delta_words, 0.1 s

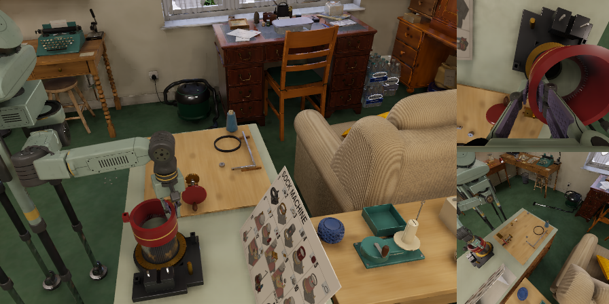R -210 777 764, -2 100 -1, -92 -3 -40, 16. Base. Camera 942, -3 59 81, 100 5 0

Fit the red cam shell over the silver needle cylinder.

R left 1 down 2 tipleft 1 close 15 B500500500
